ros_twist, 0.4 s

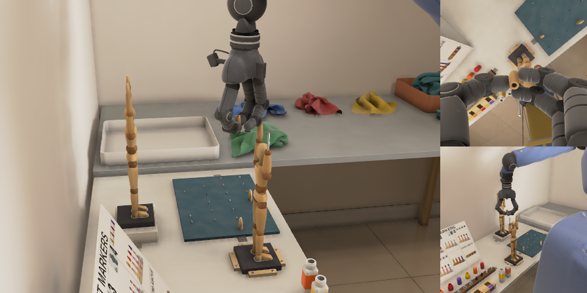R 681 64 335, 2 0 -100, -36 -93 -1, 4, tips 0 -15 158, 15 15 160, -15 8 159. Camera 471 1027 709, 23 -89 -39, -97 -26 2

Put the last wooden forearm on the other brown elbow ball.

twist: {linear: {x: -0.149, y: 0.028, z: 0.057}, angular: {x: 0.01, y: 0.01, z: -0.08}}
gripper: {position: 0.001}
thumb: {thumb_x: 0.000, thumb_y: 0.000, thumb_z: 0.000}
index: {index_x: 0.000, index_y: 0.000, index_z: 0.000}
middle: {middle_x: 0.000, middle_y: 0.000, middle_z: 0.000}
